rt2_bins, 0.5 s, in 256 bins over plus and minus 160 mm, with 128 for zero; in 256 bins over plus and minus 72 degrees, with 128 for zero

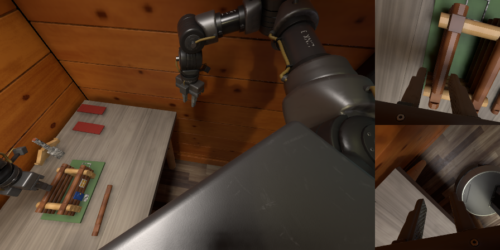R 510 -299 1006, 0 0 -100, -94 -34 0, 36. L 507 342 916, 0 0 -100, -60 -80 0, 35. Base. Camera 112 -40 1501, 49 -30 -82, -53 -85 0

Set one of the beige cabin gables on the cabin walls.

0 128 128 128 128 128 128 172 89 209 147 128 128 153 174 128 128 128
